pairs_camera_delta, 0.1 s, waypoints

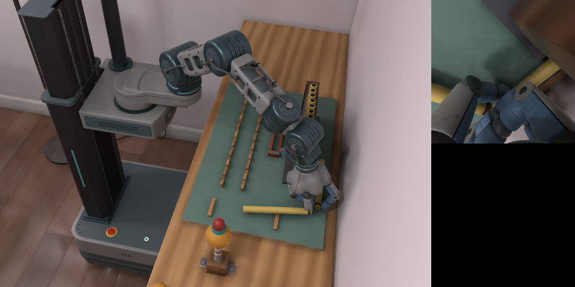R 263 166 1232, 21 70 68, 95 2 -31, 17, tips 0 0 151, -23 0 94, 0 37 157, 17 0 122. Base. Camera 1877, 1 -68 -73

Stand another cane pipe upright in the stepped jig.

position x=+0 y=+0 z=+0 rotation rx=+0.0 ry=+0.3 rz=+0.4 grip=-3 thumb thumb_x=+0 thumb_y=-3 thumb_z=+2 index index_x=+0 index_y=+0 index_z=+4 middle middle_x=+0 middle_y=-9 middle_z=+0 ring ring_x=+7 ring_y=+0 ring_z=-13 | base forward=+0 left=+0 turn_left=+0.0
